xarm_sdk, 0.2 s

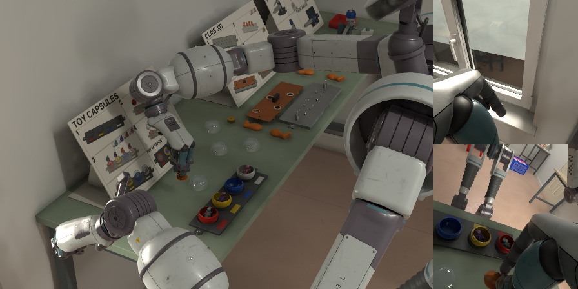R 681 -24 111, 2 0 -100, -91 41 -1, 0, tips 21 46 153, 24 71 155, 9 54 83. L 716 401 137, 30 -40 -87, -79 -62 1, 40, tips 22 -17 153, 22 -99 155, 8 -54 92. Camera -48 1286 1113, 36 -77 -53, -91 -42 -1
right.set_servo_cartesian([680.6, -23.5, 110.6, -179.2, 0.6, -114.0])
right.set_gripper_position(0)
right.move_thumb(21.4, 46.0, 153.0)
right.move_index(24.4, 71.0, 155.1)
right.move_middle(9.0, 54.4, 83.1)
left.set_servo_cartesian([715.6, 400.8, 136.5, 179.7, -29.9, -51.9])
left.set_gripper_position(284)
left.move_thumb(21.6, -16.6, 153.3)
left.move_index(21.6, -99.5, 154.8)
left.move_middle(8.5, -54.1, 92.5)

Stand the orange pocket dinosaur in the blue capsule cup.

right.set_servo_cartesian([668.1, -34.7, 111.6, -180.0, 1.1, -130.1])
right.move_thumb(22.4, 52.8, 151.2)
right.move_index(25.5, 64.0, 153.0)
right.move_middle(9.0, 55.4, 82.1)
left.set_servo_cartesian([715.5, 401.0, 136.5, 179.7, -29.7, -51.8])
left.set_gripper_position(283)
left.move_thumb(21.6, -16.7, 153.3)
left.move_index(21.6, -99.3, 154.8)
left.move_middle(8.5, -54.6, 91.8)
